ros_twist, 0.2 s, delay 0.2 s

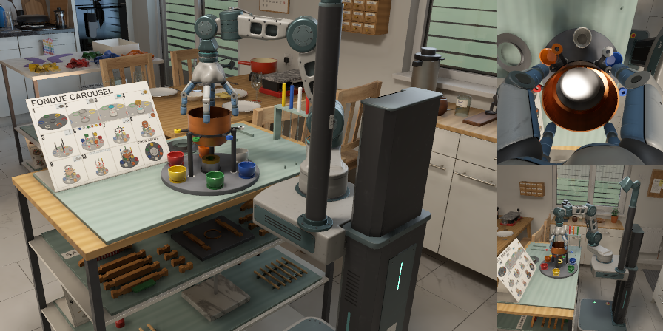R 455 112 235, 0 0 -100, -74 67 0, 146, tips 0 -82 157, 83 0 158, 0 83 158, -82 0 158. Base. Camera -762 990 673, 70 -60 -39, -65 -76 1

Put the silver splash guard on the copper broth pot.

twist: {linear: {x: 0.226, y: -0.036, z: 0.045}, angular: {x: 0.00, y: 0.00, z: 0.00}}
gripper: {position: 0.112}
thumb: {thumb_x: 0.000, thumb_y: 0.019, thumb_z: -0.001}
index: {index_x: -0.034, index_y: 0.000, index_z: 0.000}
middle: {middle_x: 0.000, middle_y: -0.041, middle_z: 0.000}
ring: {ring_x: 0.040, ring_y: 0.000, ring_z: 0.000}
cmd_vel: {linear: {x: 0.000, y: 0.000}, angular: {z: 0.00}}
